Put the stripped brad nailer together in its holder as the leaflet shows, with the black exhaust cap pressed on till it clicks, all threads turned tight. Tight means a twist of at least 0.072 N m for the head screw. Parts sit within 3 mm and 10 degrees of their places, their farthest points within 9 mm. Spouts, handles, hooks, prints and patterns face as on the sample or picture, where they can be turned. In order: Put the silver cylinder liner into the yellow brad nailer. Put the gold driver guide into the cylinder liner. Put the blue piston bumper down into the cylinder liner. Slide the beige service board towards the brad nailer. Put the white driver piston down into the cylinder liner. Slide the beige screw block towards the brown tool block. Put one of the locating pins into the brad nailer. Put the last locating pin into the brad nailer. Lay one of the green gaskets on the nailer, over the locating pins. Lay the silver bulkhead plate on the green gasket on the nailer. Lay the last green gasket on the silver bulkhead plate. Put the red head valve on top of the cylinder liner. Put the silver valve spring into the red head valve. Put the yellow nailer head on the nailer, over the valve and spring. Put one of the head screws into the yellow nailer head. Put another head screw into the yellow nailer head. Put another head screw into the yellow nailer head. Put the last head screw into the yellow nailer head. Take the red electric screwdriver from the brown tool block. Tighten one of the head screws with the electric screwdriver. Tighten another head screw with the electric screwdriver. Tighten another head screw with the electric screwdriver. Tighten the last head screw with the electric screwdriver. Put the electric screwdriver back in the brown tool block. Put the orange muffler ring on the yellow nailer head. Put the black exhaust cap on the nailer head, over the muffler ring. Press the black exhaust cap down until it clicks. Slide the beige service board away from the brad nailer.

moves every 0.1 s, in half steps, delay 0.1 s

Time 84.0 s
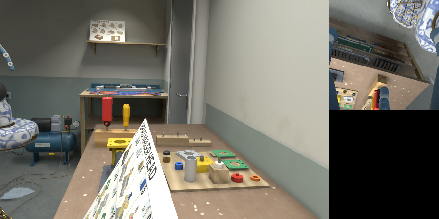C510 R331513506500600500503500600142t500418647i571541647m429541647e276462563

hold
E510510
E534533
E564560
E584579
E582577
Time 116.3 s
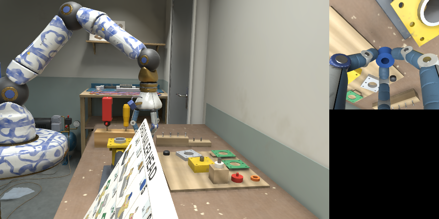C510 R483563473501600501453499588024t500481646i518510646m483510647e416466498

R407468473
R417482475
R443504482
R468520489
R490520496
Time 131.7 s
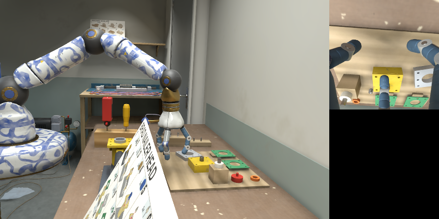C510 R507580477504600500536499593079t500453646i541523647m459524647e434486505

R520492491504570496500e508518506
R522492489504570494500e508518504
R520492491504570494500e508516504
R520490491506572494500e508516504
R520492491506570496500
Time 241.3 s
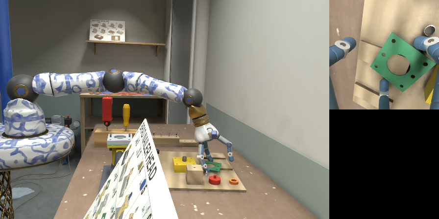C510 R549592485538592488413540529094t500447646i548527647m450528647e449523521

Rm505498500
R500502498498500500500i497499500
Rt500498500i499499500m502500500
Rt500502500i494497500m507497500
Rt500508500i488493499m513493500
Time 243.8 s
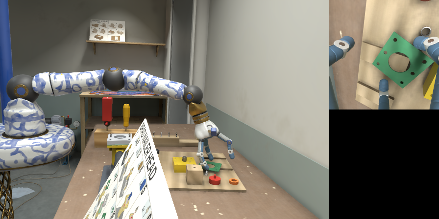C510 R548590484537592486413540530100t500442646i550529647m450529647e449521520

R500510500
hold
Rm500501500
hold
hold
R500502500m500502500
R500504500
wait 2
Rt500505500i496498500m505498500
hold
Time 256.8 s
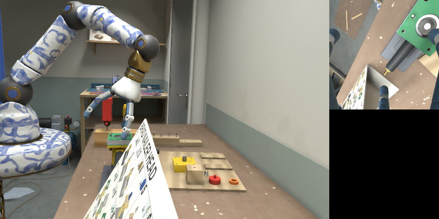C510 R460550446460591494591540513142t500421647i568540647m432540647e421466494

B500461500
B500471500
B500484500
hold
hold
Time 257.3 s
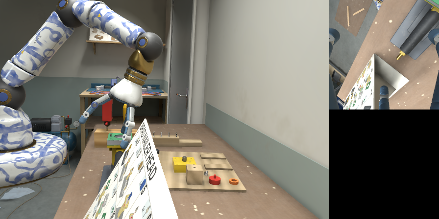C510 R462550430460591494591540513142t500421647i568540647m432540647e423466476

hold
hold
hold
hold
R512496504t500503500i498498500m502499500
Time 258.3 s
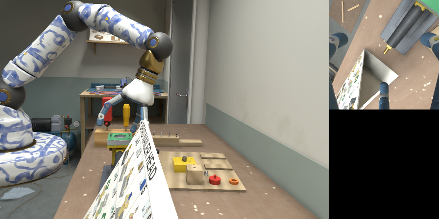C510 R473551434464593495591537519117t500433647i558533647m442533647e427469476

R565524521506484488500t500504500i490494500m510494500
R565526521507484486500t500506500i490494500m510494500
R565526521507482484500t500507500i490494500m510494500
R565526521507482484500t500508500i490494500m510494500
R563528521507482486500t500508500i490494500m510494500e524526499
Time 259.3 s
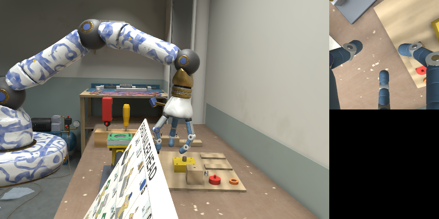C510 R507564445487599497585512551057t500456647i528516647m472516647e440483474

R565528521503480484500t500513500i489494500m511493500
R563528521503480484500t500513500i495497500m505497500
R563528521503482484500t500513499i496497499m505497499
R563528521503482486500t500508499i498499499
R563528519501484486500t500508497i487493494m513492494
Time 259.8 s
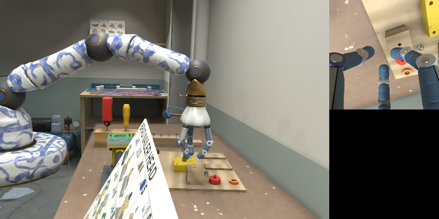C510 R524572450500600498576501565027t500476647i517510647m483510647e446492472

R563532521501484486500t500502500i499500500m501499500
R561534521501486488500t500502499i498499499m502499499
R557536518500488490500t500510496i490494494m511494494
R543538514500492492500t500500501i503502502m497502502
R526534509t500500501i499500500m501500500
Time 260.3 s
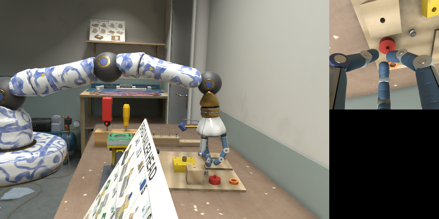C510 R541581455510600499567494574005t500486643i507504642m493504643e454511468

R512520504500498498500t500505498i494497497m506497497
Rt500499501i505503502m495503502
hold
hold
R498512500
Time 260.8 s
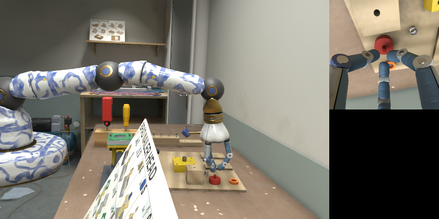C510 R542584456511599499566493575016t500483646i513508646m487507646e455515467

R498526500500500502500
R498530500
R500524500
R500512500
hold
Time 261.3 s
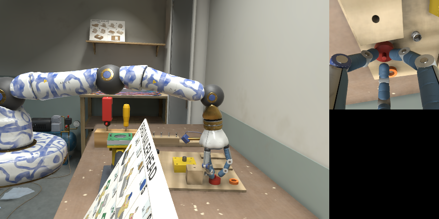C510 R542590456510600499566494575020t500482646i515509646m485509647e456518467

hold
hold
R500502500t500502500i498499500m502499500
R500504500t500504500i496498500m504498500
Rt500504500
Rt500504500i496497500m505497500
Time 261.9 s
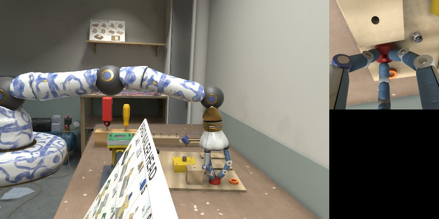C510 R542590456510600499566494575015t500484646i513508647m487508647e456518467

Rt500504500i496497500m505497500
Rt500504500i496497500
Rt500504500i496497500m501500499
R500498500t500504500i499500500m500500499
R498484500t500501500i498499499m504498499
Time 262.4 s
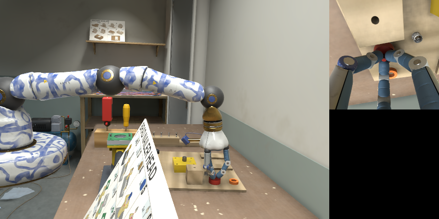C510 R542590456510600499566494575006t500489647i509505647m490506647e456518467

R496466500t500503498i494497496m509495496
R486438501t500504497i492495495m510494495
R474418503m508495496
R452410506t500505497m508496496e460390538
R430416509t500506497i491496495m509496495
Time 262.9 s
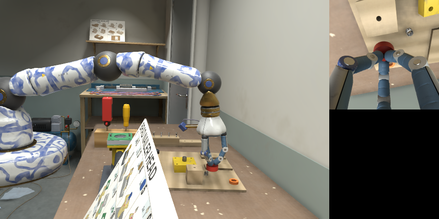C510 R537575457510599499566494575004t500490646i509504646m491504647e451501471

R413428512i490496495m510495495
R401442512t500507497i490495495
R393454514
R389462515m510495494
R389466515
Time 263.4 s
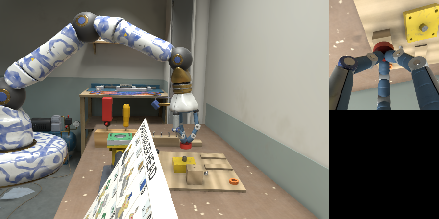C510 R514561460511599500566493575004t500490646i509504647m492505647e435476478

R389466513
R391466513
R389468515e402444496
R389470515
R389474515
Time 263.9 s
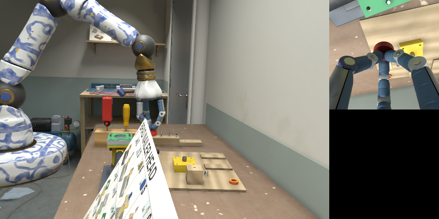C510 R485553464511599500566493575003t500490646i509504647m492505647e409457479

R393486514
R403500512
R434516509
R468524505498502502500
R492520502
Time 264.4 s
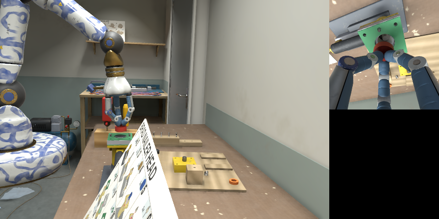C510 R463553467511599499566493575003t500490646i509504647m492505647e387449469

R498508500
hold
hold
R504506502502500506500t500507496i490495494m509495495
R506510502504500508500
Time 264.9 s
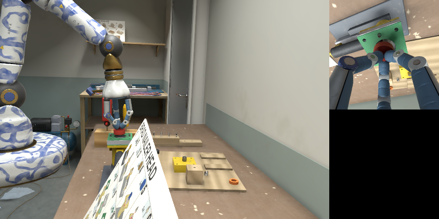C510 R462555467510600499566495575003t500490646i509504647m492505647e387449470

R506510502504500506500
R502506500
R500504500
R500504500
R500508500
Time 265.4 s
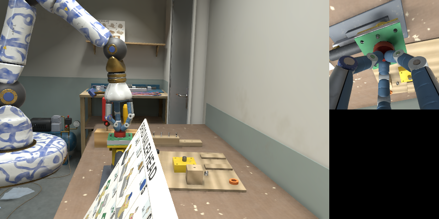C510 R463557467506600501566496575003t500490646i508504646m492504647e391450472

R500510500
R500510500
R500510500
hold
hold
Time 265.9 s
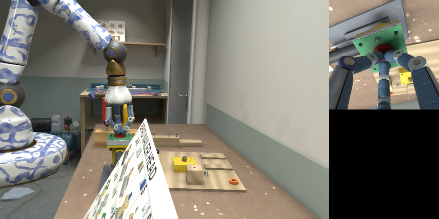C510 R463559468506600501566496575003t500490646i508504646m492504647e392451473

hold
Rt500505497i492496496m507496496
Rt500502499i497499499m502499499
R500500498t500499500i501500500m499500500
Rt500499500i501501500m499501500
Rt500498500i502501500m499501500
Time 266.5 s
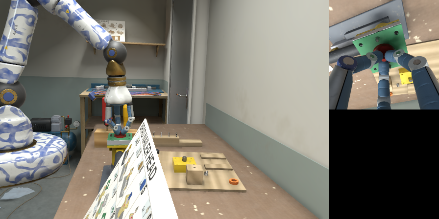C510 R463559467506600501566496575006t500489646i509505647m490505647e392451473

Rt500498500i502501500m498501500
Rt500494500i506503500m494504500
Ri506504500
Ri504503500
Rm498501500
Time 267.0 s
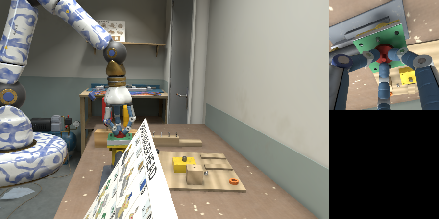C510 R463559467506600501566496575019t500483646i515508647m485509647e392451473

hold
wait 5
R500484500t500496501i503502500m498502500
R506470500
R538470502500508500500
R574484503502516502500t500499500
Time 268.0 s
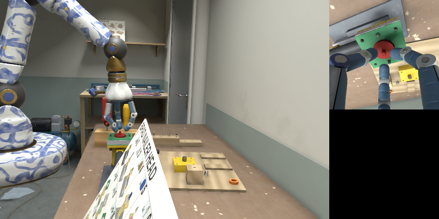C510 R464555467506600501567495574025t500479647i518510647m483510647e391450472

R600508504502522502500
R608526503502528500500
R608538502502532500500e604560546
R610542503502536500500
R610544503500538500500
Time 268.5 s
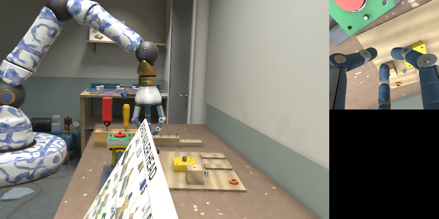C510 R493561468504600501584497554026t500479647i518510647m482511647e418464484

R608544503500538498500
R608544504502538498500
R608546505502536498500
R608548503502536498500
R604552504502532498500
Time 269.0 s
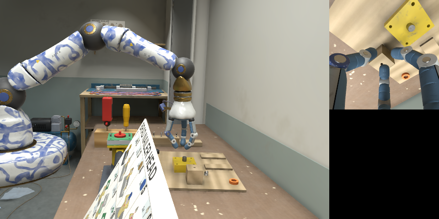C510 R518571469502600500596498526026t500479647i518510647m482511647e438483486

R594558504502528498500
R580564503502524498500
R550558500500516498500
R526546501
R510524502
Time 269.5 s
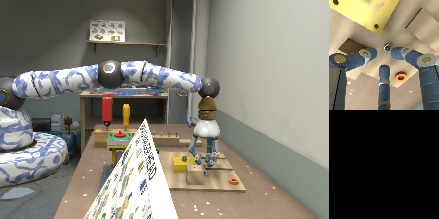C510 R537586469502600500600498506026t500479647i518510647m482511647e454514476

R504508500
hold
hold
R500512502
R502526504502500502500
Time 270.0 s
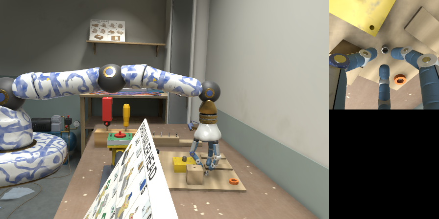C510 R538588469503600500600497506026t500479647i518510647m482511647e455517475

R502530504
R500526502
R500512502
R500504500
hold
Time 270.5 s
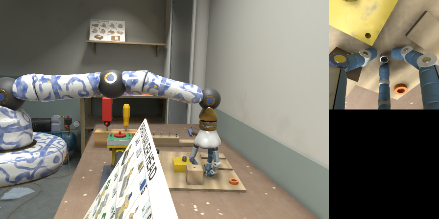C510 R538594470502600501600498506026t500479647i518510647m482511647e456522474

hold
R500500500t500503500i498499500m503498500
R500502500t500505500i496498500m505497500
Rt500505500m505497500
Rt500505500i496497500m505497500
Rt500505500i496497500m505497500
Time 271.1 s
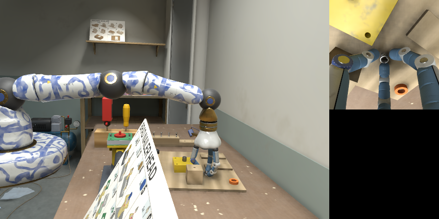C510 R538594470502600501600498506017t500484647i515509647m487508647e456522474

Rt500505500i496497500m505497500
Rt500505500i495498500m505496499
R498498500t500503498i496498498m505497497
R498486500t500506496i492496495m509495494
R494468500t500509495i488493492m512493492
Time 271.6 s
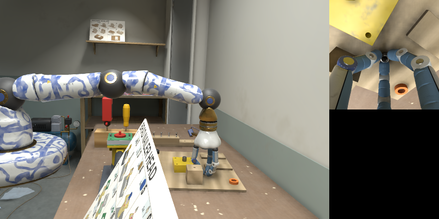C510 R538594470502600501600498506011t500487647i513507647m490506648e456522474

R480440499500502500500
R458424498t500508496i490494494e466394547
R432420495498504500500
R412428494
R398438494500504502500
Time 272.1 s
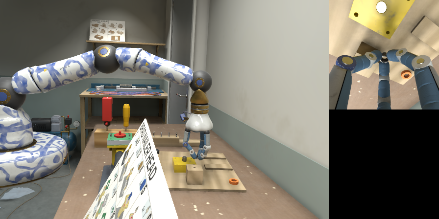C510 R525576470503600500600497504009t500488646i512507646m490506647e446494485

R390446493
R388452493500504502500
R388452493500504502500
R388452495500504504500
R390454495500504504500e408430498
